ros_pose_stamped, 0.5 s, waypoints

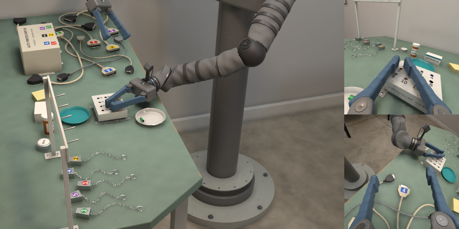R 453 -241 147, 14 77 -62, 92 13 38, 124. L 711 -30 59, 99 -14 -1, -14 -99 -1, 12. Camera 1866 1102 1128, -66 -50 -57, -62 79 3
right_pose: {position: {x: 0.4533, y: -0.2409, z: 0.1472}, orientation: {x: -0.529, y: -0.729, z: -0.392, w: 0.186}}
right_gripper: {position: 0.1240}
left_pose: {position: {x: 0.7108, y: -0.0297, z: 0.0588}, orientation: {x: 0.709, y: -0.053, z: 0.702, w: 0.044}}
left_gripper: {position: 0.0118}

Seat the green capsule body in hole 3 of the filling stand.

right_pose: {position: {x: 0.4533, y: -0.2409, z: 0.1473}, orientation: {x: -0.530, y: -0.729, z: -0.392, w: 0.186}}
left_pose: {position: {x: 0.7059, y: -0.0171, z: 0.0724}, orientation: {x: 0.813, y: -0.085, z: 0.576, w: 0.026}}
left_gripper: {position: 0.0000}
